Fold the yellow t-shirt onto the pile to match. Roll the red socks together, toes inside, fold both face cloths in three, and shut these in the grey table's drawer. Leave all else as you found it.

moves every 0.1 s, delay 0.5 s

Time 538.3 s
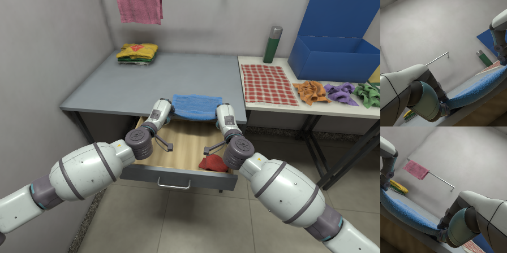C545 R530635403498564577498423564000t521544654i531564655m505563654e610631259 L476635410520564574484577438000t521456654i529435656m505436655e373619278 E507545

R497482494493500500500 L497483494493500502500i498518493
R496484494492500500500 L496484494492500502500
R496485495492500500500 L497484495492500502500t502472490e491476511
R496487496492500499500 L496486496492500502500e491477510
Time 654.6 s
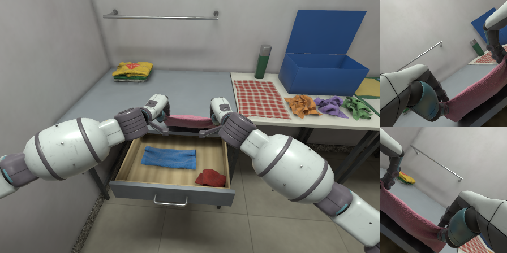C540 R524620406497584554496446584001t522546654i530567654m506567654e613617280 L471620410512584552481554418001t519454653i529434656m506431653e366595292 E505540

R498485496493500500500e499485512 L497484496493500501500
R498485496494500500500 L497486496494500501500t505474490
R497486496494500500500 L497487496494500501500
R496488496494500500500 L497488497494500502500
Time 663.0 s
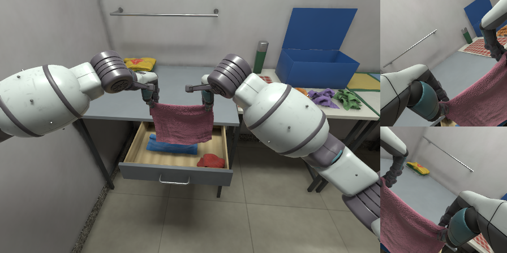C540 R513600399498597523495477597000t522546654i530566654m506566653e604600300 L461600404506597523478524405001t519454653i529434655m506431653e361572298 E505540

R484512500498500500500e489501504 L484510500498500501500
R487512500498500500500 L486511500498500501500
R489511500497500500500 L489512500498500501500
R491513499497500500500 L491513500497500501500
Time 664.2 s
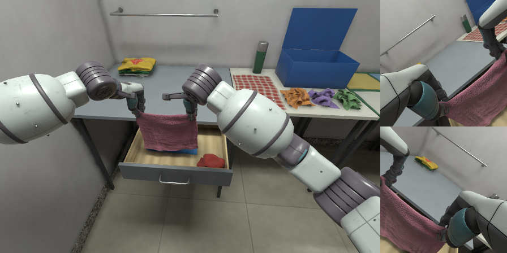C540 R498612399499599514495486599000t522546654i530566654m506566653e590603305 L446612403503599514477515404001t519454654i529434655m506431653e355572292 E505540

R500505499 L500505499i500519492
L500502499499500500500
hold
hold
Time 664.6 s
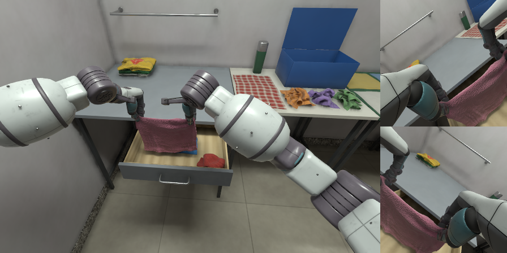C540 R497617398500599512495488599000t522546654i530566654m506566653e589605304 L445617403503599511478512403001t519454654i529434655m506431653e355573291 E505540

hold
hold
E502501
E508508
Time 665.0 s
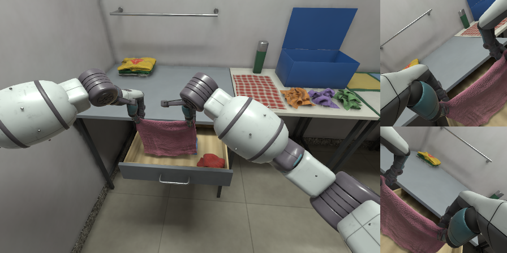C540 R497618398500599511495489599000t522545654i530566654m506566653e589606304 L445618402503599510478511403001t520454654i530434655m506431653e355574291 E505540

E515515
E515516
hold
hold
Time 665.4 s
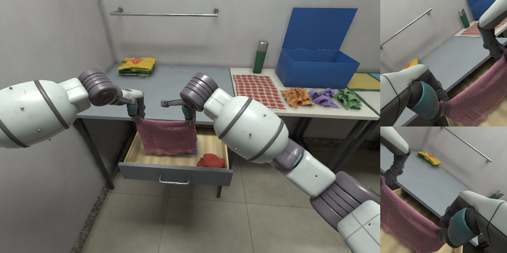C540 R497618398500599511495489599000t522545654i530566654m506566653e589606303 L445618402503599510478510403001t520454654i530434655m506431653e355574291 E505540

hold
hold
hold
hold
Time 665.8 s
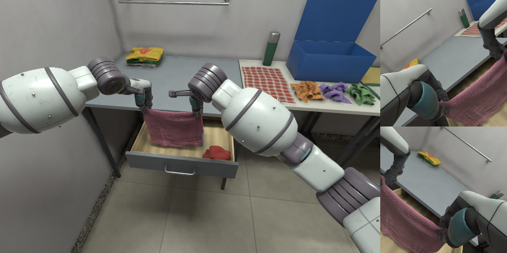C543 R505617398500599511500489599000t522545654i530566654m506566653e592605299 L454617405503599510473510404001t520454654i530434655m506431653e358573298 E507543

hold
hold
hold
hold
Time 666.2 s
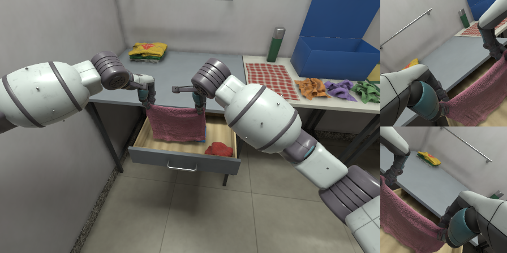C544 R507617398500599511501489599000t522545654i530566654m506566653e593605298 L455617405503599510472510405001t520454654i530434655m506431653e359572300 E508544

hold
hold
hold
hold
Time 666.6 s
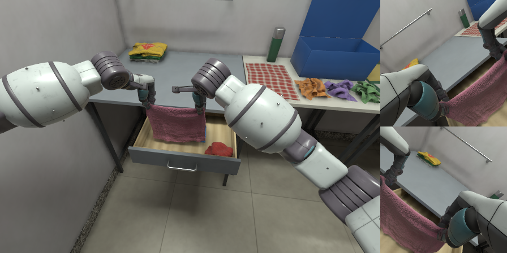C544 R507617398500599511501489599000t522545654i530566654m506566653e593605298 L455617405503599510472510405001t520454654i530434655m506431653e359572300 E508544

hold
hold
hold
hold
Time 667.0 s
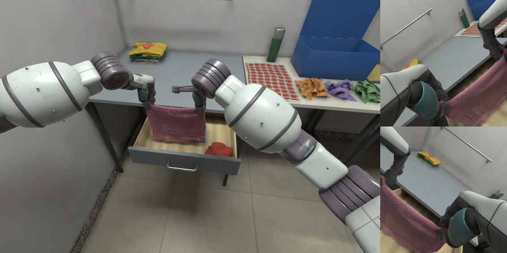C544 R507617398500599511501489599000t522545654i530566654m506566653e593605298 L455617405503599510472510405001t520454654i530434655m506431653e359572300 E508544

hold
L500500501
R500502502 L499501503
R499503503 L498502505
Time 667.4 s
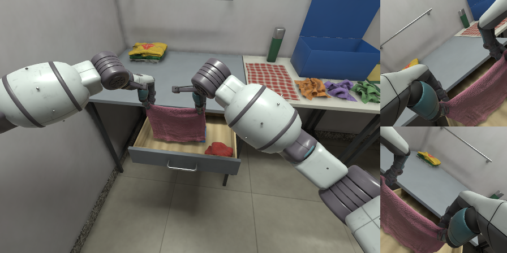C544 R507617398500599511501489599000t522545654i530566654m506566653e593605298 L455617405503599510472510405001t520454654i530434655m506431653e359572300 E508544

R498504504 L497502506
R498504504 L498503505
R498505503 L498503504
R498505502e500498500 L498504503
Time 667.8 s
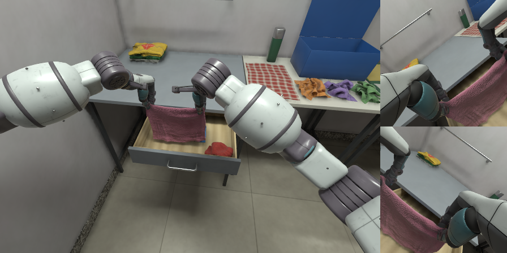C544 R507617398500599511501489599000t522545654i530566654m506566653e593605299 L455617406503599510472510405001t520454654i530434655m506431653e359572300 E508544

R498505501 L498504502
R499505501 L498505500
R499508499 L499507497
R500508498 L499507495
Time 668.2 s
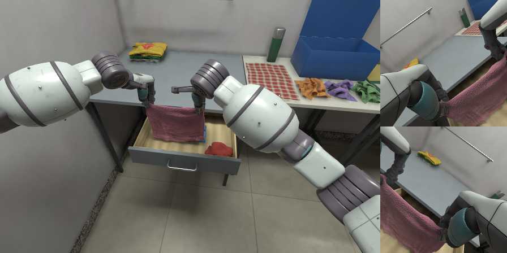C544 R506619400500599511501489599000t522545654i530566654m506566653e592605299 L455618408503599510472510405001t520454654i530434655m506431653e360573300 E508544

R500508495 L499507493
R500508494 L499507492
R499508492 L499506491
R499507491 L498506490
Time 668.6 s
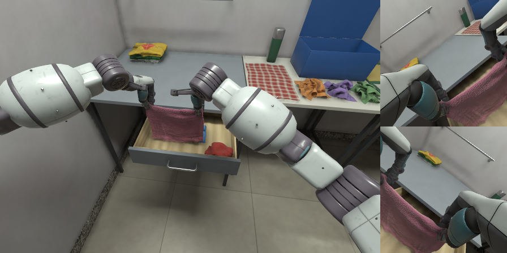C544 R506622400500599511501489599000t522545654i530566654m506566653e592605299 L454621408503599510472510405001t520454654i530434655m506431653e360573300 E508544

R499507490 L498506489
R499507489 L498506488
R499507489499500500500 L498507489
R498508489 L498508490499500501500
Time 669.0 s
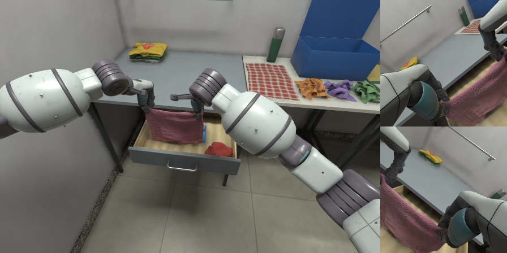C544 R505625399500599511501489599000t522545654i530566654m506566653e592607297 L454623406503599510472511405001t520454654i530434655m506431653e359575299 E508544

R498509489498500500500 L498509490
R498511489498500500500 L499510490498500501500
R499510490498500500500 L498511490
R499510491498500500500 L498511491498500500500e497498498
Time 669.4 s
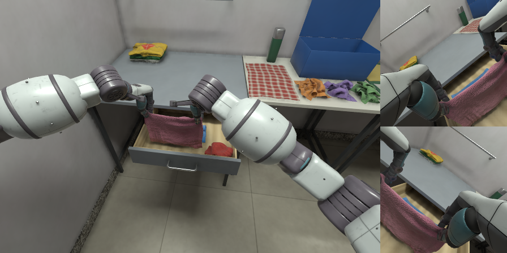C544 R505628394500599511501489599000t522545654i530566654m506566653e593610295 L453626401503599510472511405001t520454654i530434655m506431653e357575296 E508544

R499511491497500500500e503502498 L498511491497500501500
R498511491 L499510492
R499510492498500500500 L499510492498500501500
R499511492498500500500 L499512492498500500500
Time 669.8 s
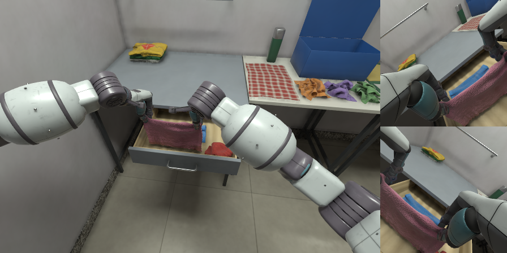C544 R504632389500600509501491600000t522545654i530566654m506566653e594613292 L452630397502600508472509404001t520454654i530434655m506431653e355576294 E508544

R499510493497500500500 L499510493498500500500
R499509494 L499510494498500501500
R500509495498500500500 L499509495498500501500
R500509495498500500500 L499510495
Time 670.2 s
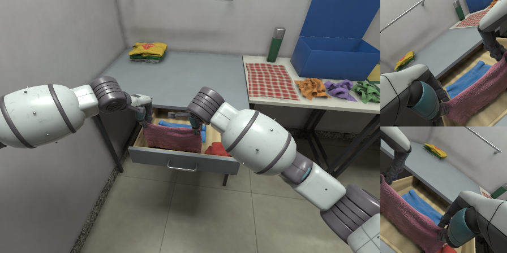C544 R503635386500600506501494600000t522545654i530566654m506566653e594613291 L452633393501600506472506404001t520454654i530434655m506431652e354575293 E508544

R500508495 L499508495498500500500
R499508495498500500500 L499508495
R499508496 L499507497
R500507497 L499507497499500501500
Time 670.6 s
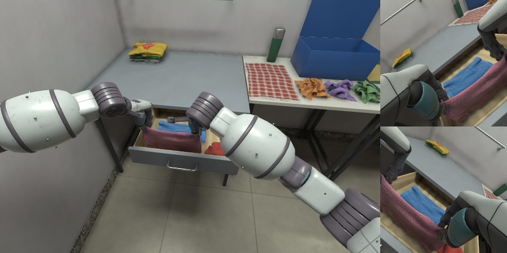C544 R503639383500600503501497600000t522545654i530566654m506566653e594615290 L451638391501600503472503404001t520454654i530434655m506431652e354577292 E508544

R500506497499499500500 L499506497
R500505497 L500505497499500501500
R500505497499500500500 L500506497499500500500
R500505497 L500505498499500500500
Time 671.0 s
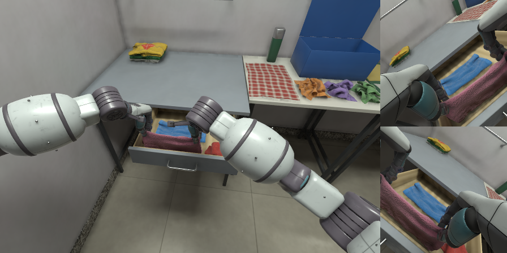C544 R503643381500600501501499600000t522545654i530566654m506566653e594617288 L451641389501600501472501404001t520454654i530434655m506431652e353578291 E508544

R500505498499500500500 L499505498499500500500
R500505498 L499504498
R500503499499500500500
hold
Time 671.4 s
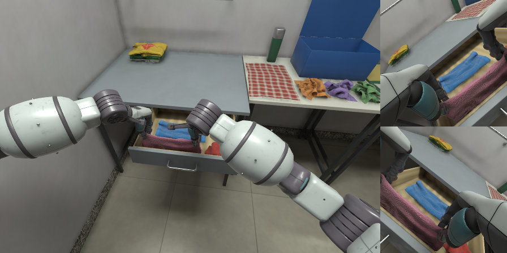C544 R503645380500600500500500600000t522545654i530566654m506566653e594618287 L451643387500600500472500404001t520454654i530434655m506431652e353578291 E508544

hold
hold
hold
hold
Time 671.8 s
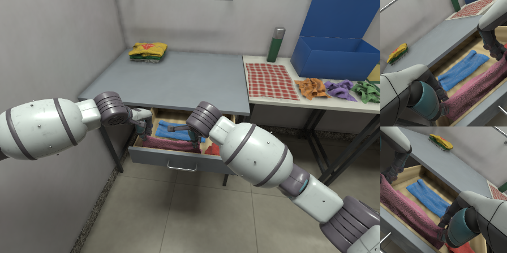C544 R503647379500600499500501600000t522545654i530566654m506566653e594619286 L451645386500600499472499404001t520454654i530434655m506431652e354579291 E508544

hold
hold
hold
hold
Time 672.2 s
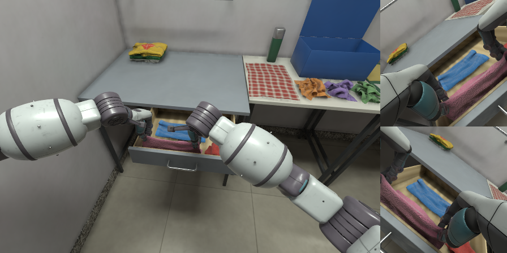C544 R503647379500600499500501600000t522545654i530566654m506566653e594619287 L451645386500600499472499404001t520454654i530434655m506431652e353579290 E508544

hold
hold
R500500499499500500500 L500500500499500501500
R500500499498500500500 L500500500498500501500
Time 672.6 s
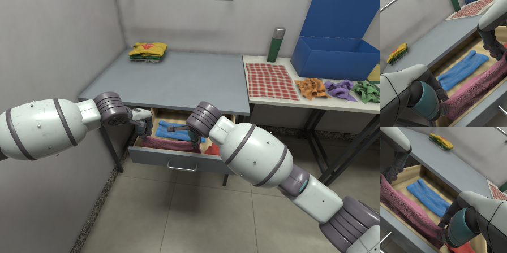C544 R503647379500600499500501600000t522545654i530566654m506566653e594619287 L451645386500600499472499404001t520454654i530434655m506431652e353579290 E508544

R500500499498500500500 L500501500498500501500
R500501500498500500500 L500501499498500500500
R500501500498500500500 L500501499498500500500
R500500500497500500500 L499500499497500501500
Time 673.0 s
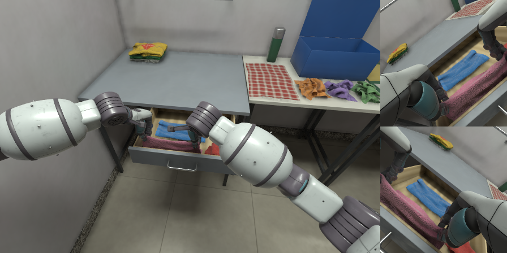C544 R503647379500600499500501600000t522545654i530566654m506566653e594619287 L451645386500600499472499404001t520454654i530434655m506431652e353579291 E508544

R500500499 L500501500
R500501500497500500500 L500501500497500501500
R500502499497500500500 L500502500497500501500
R500501500497500500500 L499502500497500501500
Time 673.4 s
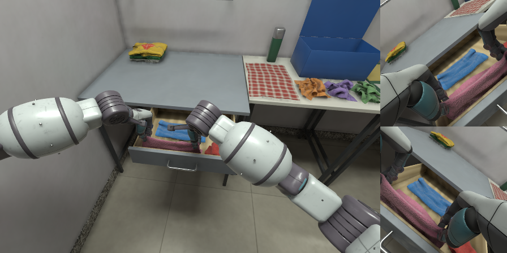C544 R502647379500600496500504600000t522545654i530566654m506566653e594619287 L451646386499600496472496404001t520454654i530434655m506431652e354579291 E508544

R500502500497500500500e499495504 L500503500497500501500
R501502501496500500500 L500503500496500501500
R501502501495500500500 L500504501496501501500
R500504501495500500500 L500505501495500502500
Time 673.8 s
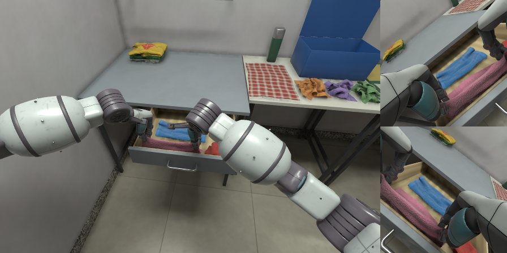C544 R502648378500600492501508600000t522545654i530566654m506566653e593619288 L451646386498600492472492404001t520454654i530434655m506431652e355579292 E508544

R500504501495500500500 L500505501495500502500
R501505501496500500500 L500506501495500502500
R501507501495500500500 L500509501495500501500
R500510501495500500500 L501511502496500501500
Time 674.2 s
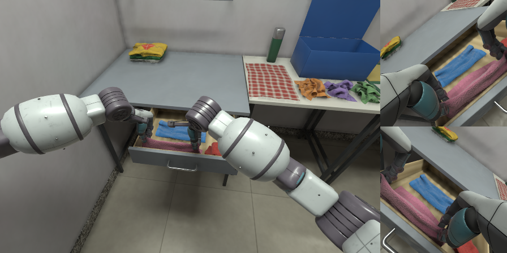C544 R503649378500599488500512599000t522545654i530566654m506566653e592617289 L451647386497599488473488405001t520454654i530434655m506431652e356579294 E508544

R500511503496500500500 L500511504497500501500
R501510505 L500509507
R502508510 L501506511e507500507
R503506513 L502505514
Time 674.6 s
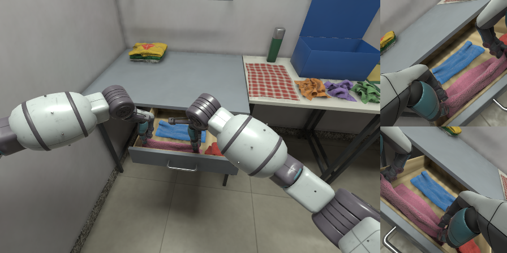C544 R502650378499598481500519598000t522545654i530566654m506566653e590617290 L451650386495598481473481406001t520454654i530434655m506431652e359580297 E508544

R503505514502500499500 L502505515502500500500
R503506513503500500500 L502506513503500500500
R502506512504500500500 L501506512504500499500
R502506510505500500500 L501506512504500499500
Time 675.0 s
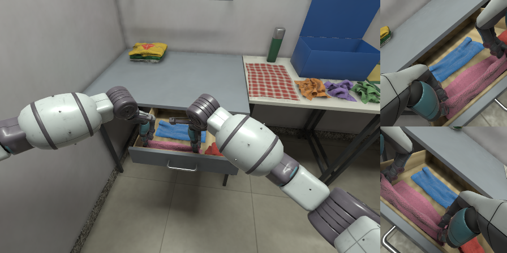C544 R503654380499597477500523597000t522545654i530566654m506565653e588617291 L451654388494597478473477407001t520454654i530434655m506431652e362582299 E508544

R501507509505500500500 L501507510504500499500
R502507508505500500500 L501507509505500499500
R502506507504500500500 L500506508505500499500
R501506505504500500500 L501506506504500499500
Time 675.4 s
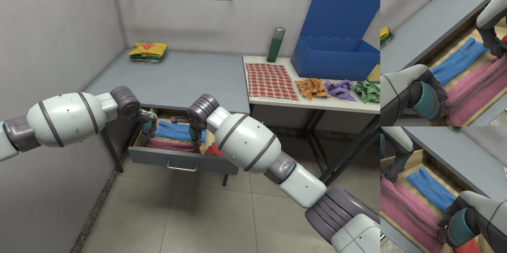C544 R504657386500598480501520598000t522545654i530566654m506565653e587617292 L452656394494598481473480406001t520454654i530434655m506431652e365583301 E508544

R501505504504500500500 L500505506504501499500
R501505504504500500500 L501505505503501499500
R501504504504500500500 L500504504503500499500
R501504503503500500500 L500504503503500499500
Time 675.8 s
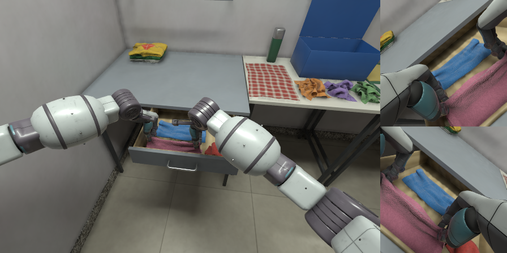C544 R504660389500599485501515599000t522545654i530566654m506566653e587618291 L453659398496599486473485405001t520454654i530434655m506431652e366584301 E508544

R501503502503500500500 L500504503503500499500
R500503502 L500504503503500499500
R500504502502500500500 L500504502
R501503502502500500500 L500503502502500500500
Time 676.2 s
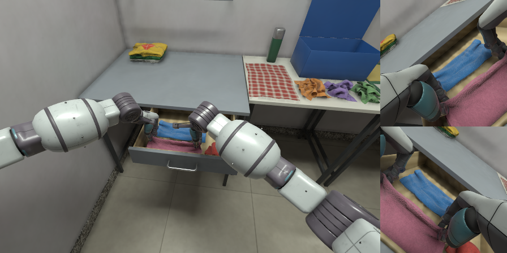C544 R504662391500600490501510600000t522546654i530566654m506566653e587619290 L453661400497599490472490405001t520454654i530434655m506431653e366586301 E508544

R501503501502500500500 L500502502502500500500
R501502500502500500500 L500502502502500499500
R500502500 L500502501
hold
